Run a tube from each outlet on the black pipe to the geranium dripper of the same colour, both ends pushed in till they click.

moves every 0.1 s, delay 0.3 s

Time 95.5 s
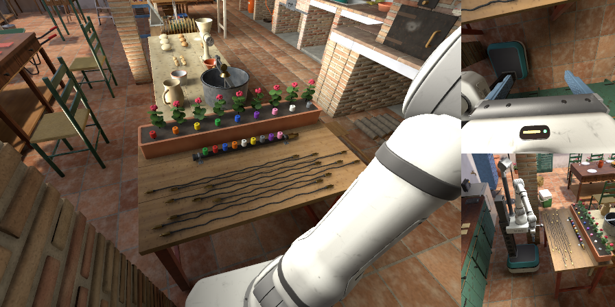C545 R618629333499600499597501524110e553522289

hold
B500500498
B500500493
B500500484
B500500472
R501500499 B500500461
B500500451
B500500441
B500500432
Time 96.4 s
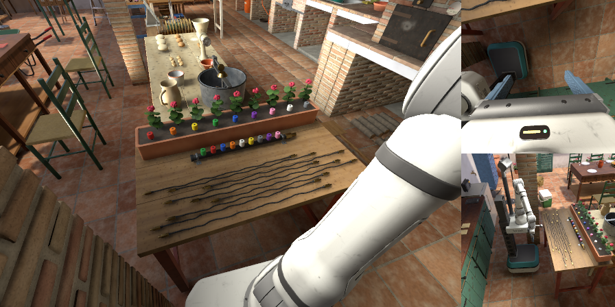C545 R618629333499600499597501524110e553522289

B500500423
R501500499 B501500415
B501500407
B501500400
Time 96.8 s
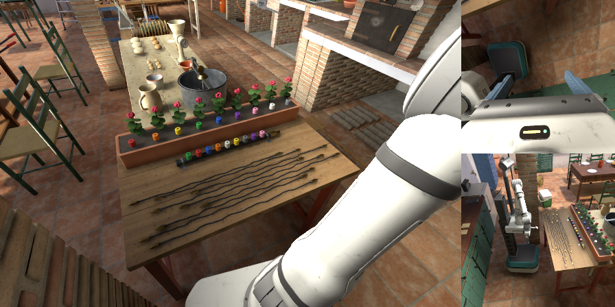C545 R619629333499600499597501524110e554522289

B500500394
B500500387
R500500500500501500500 B501499382
B501500378
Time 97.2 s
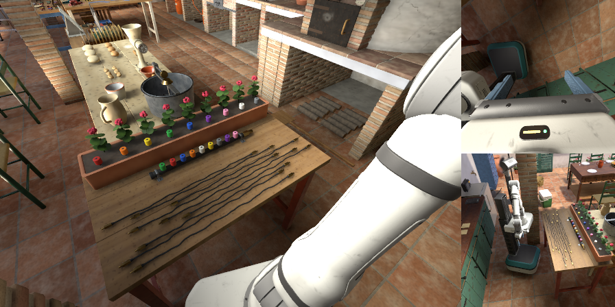C545 R619629332499600499597501524110e554522289

B501501377
R500499499 B501499376
B500501374
B497503375
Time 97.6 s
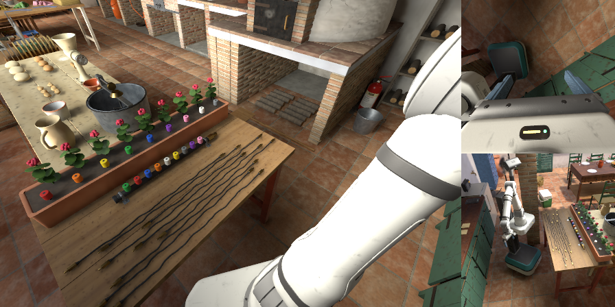C545 R619629332499600499597501523110e553522289

B500499382
B501498386
B499503396
B501500400
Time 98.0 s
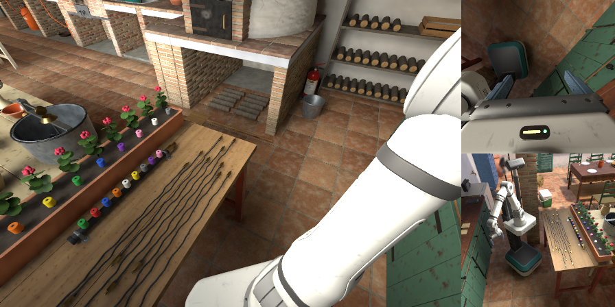C545 R619628333500600500597500523110e554522290

B503497406
R504505506 B501503418
R495497496 B500503422
B501500429
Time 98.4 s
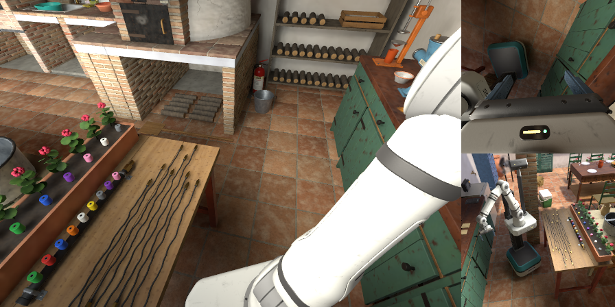C545 R619627333500600500597500523110e555521291

B499502434
B498503441
B499501452
R502502504 B500501459
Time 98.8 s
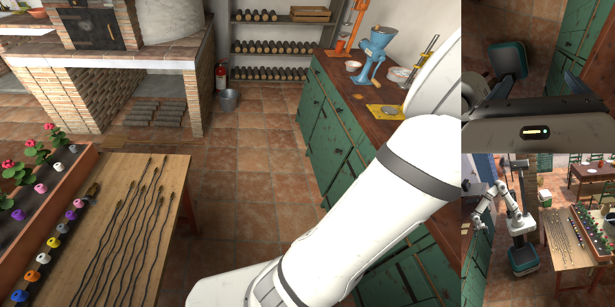C545 R618629332499600499597501523110e553522288

R500502502500499500500 B500502469
B500502478
R500500501 B503501485
B511502491
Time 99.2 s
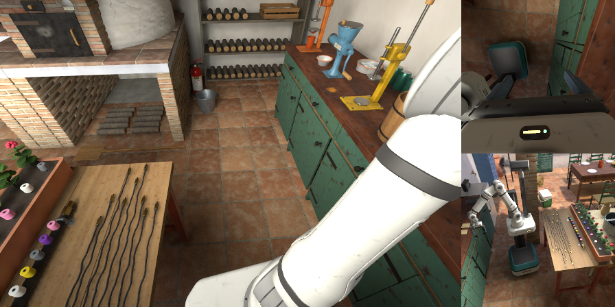C545 R618629332499600499597501523110e553522288

B522502492
B532501492
B540501492
B545501492
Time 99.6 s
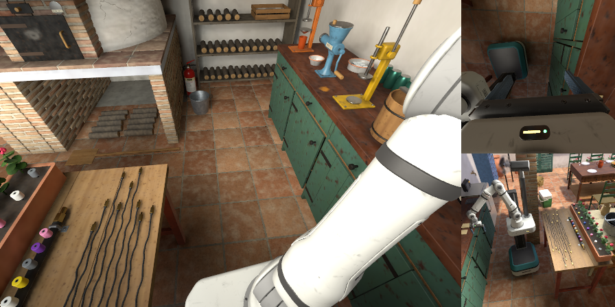C545 R618629333499600500597501524110e553522290

B547500492
B545500492
B539500492
B530500492
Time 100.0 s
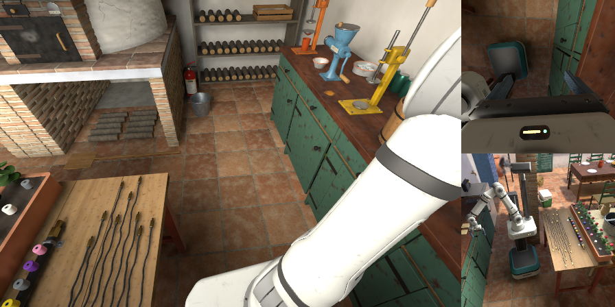C545 R618629333500600500597500524110e553522289

B520500492
hold
B502500496
B500499506
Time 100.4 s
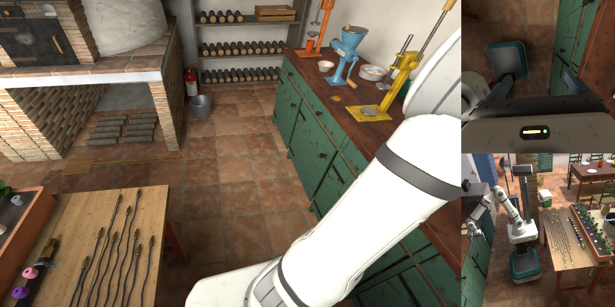C545 R618629333500600500597500524110e554522288

B500499518
B500499533
R499500501 B499499548
B499499560
